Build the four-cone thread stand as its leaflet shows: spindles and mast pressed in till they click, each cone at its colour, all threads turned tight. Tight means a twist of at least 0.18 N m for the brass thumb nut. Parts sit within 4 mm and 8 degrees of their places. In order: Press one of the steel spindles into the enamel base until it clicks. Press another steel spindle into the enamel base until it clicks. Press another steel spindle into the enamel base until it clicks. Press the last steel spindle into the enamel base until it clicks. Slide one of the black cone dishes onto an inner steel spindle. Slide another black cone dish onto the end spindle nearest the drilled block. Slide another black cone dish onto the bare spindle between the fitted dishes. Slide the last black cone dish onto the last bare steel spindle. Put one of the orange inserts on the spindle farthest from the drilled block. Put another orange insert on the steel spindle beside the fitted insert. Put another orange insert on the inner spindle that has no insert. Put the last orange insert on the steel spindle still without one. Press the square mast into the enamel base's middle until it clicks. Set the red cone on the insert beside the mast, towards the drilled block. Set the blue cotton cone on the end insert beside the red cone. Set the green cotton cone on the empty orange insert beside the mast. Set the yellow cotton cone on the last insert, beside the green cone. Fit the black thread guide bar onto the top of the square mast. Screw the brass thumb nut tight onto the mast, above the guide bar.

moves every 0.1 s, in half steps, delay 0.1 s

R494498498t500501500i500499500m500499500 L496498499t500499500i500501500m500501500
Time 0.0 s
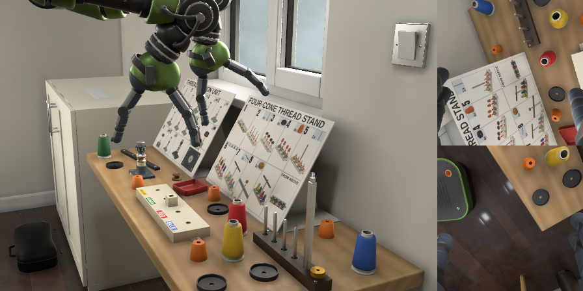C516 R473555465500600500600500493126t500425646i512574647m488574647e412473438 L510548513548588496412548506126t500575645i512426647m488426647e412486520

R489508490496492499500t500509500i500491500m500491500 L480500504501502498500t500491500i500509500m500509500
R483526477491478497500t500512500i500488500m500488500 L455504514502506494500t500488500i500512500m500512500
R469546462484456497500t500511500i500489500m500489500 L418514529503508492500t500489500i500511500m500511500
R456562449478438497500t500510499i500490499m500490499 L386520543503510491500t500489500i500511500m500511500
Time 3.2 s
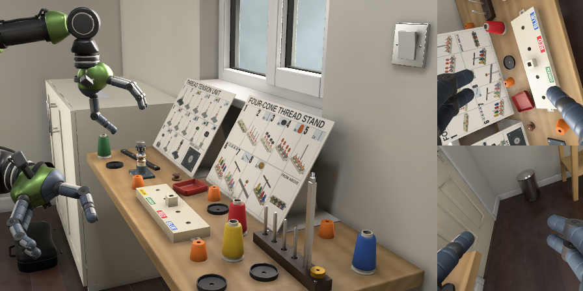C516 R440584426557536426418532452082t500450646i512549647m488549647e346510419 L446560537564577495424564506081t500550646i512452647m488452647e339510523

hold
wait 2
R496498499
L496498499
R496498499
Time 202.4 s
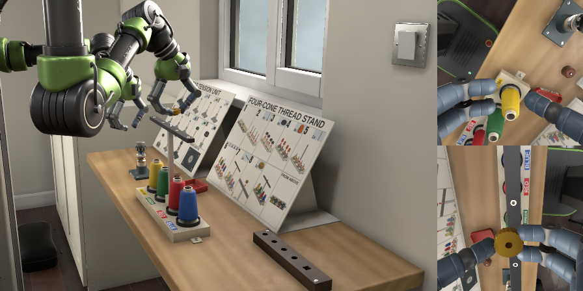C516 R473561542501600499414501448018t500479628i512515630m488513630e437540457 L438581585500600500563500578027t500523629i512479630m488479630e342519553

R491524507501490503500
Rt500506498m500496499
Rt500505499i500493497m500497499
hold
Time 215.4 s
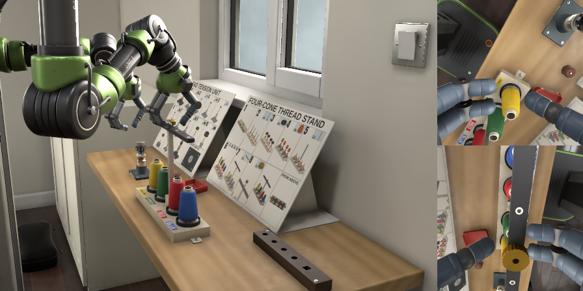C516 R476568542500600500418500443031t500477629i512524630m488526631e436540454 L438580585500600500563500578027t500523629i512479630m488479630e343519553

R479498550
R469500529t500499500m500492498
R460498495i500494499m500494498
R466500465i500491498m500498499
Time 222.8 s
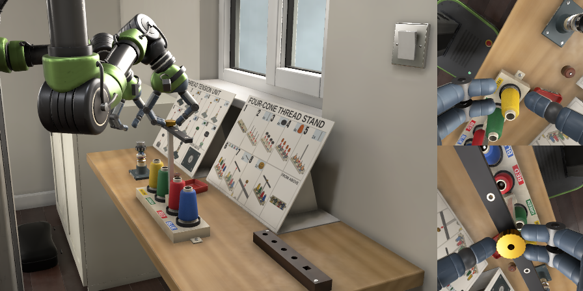C516 R472568544500600500401500488026t500477629i512520630m488521631e438540462 L438581585500600500563500578027t500523629i512479630m488479630e343519553

R501450484t500490502i500511502m500510502
R504444470t500487508i500511507m500512507
R508440441502500501500i500510507m500511507
R510440417i500507505m500507505
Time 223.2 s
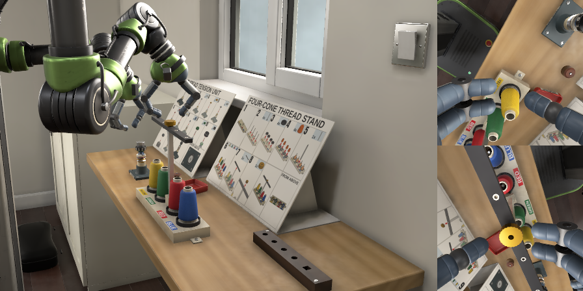C516 R472561542500600500401500487047t500467632i512531633m488531633e438540462 L438581585500600500563500578027t500523629i512479630m488479630e343519553

R511450407t500498502
R510462410
R509474425
R507480443496500499500
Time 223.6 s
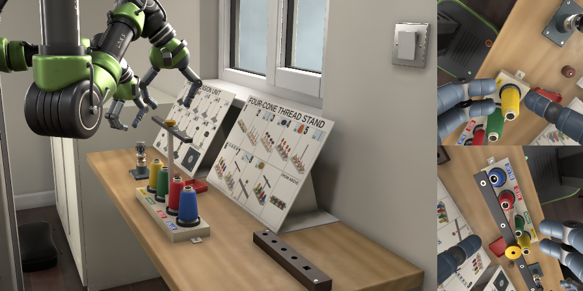C516 R474551527500600502401500486060t500461637i512538638m488538638e436540452 L438580585500600500563500578027t500523629i512479630m488479630e343519553

R504488463
R502494482
R501498492
hold
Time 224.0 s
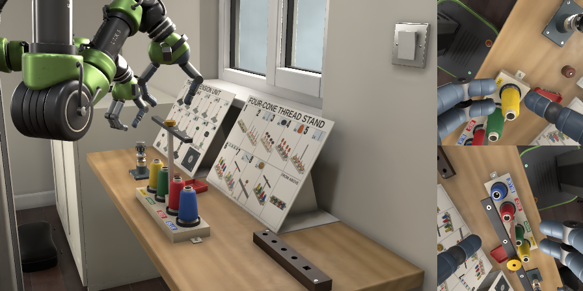C516 R475549519501600500401501486060t500461637i512538638m488538638e433539447 L438580585500600500563500578027t500523629i512479630m488479630e343519553

hold
hold
hold
hold
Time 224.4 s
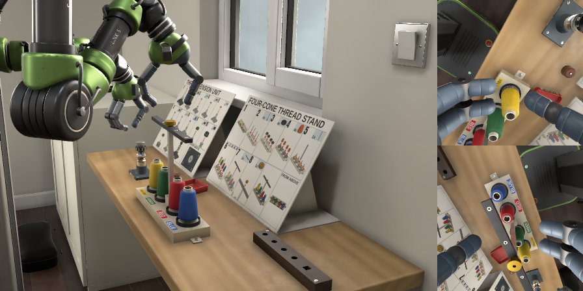C516 R475549518501600500401501486060t500461637i512538638m488538638e433539447 L438580585500600500563500578027t500523629i512479630m488479630e343519553

hold
hold
hold
hold
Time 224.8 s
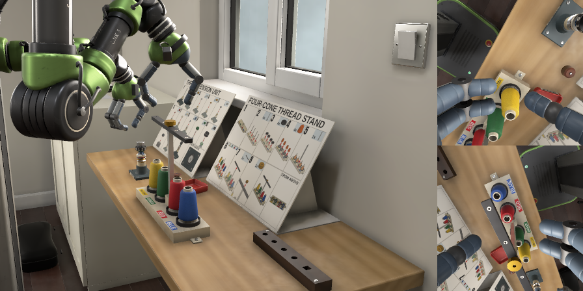C516 R475549518501600500401501486060t500461637i512538638m488538638e433539447 L438580585500600500563500578027t500523629i512479630m488479630e343519553

done
